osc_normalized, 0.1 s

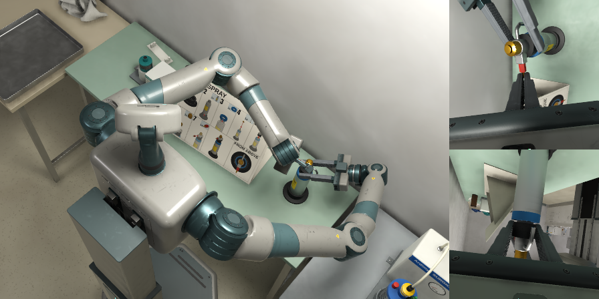R 584 -211 197, -42 84 -35, -89 -45 0, 46. L 571 -154 230, 49 9 -87, -84 -20 -50, 3. Base. Camera -309 -488 1761, 41 30 -86, 67 -74 7

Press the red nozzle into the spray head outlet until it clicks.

[-0.002, 0.004, 0.000, 0.000, 0.000, 0.000, 0.48, 0.000, -0.004, 0.000, -0.008, -0.003, -0.003, 1.00, 0.000, 0.000, 0.000]
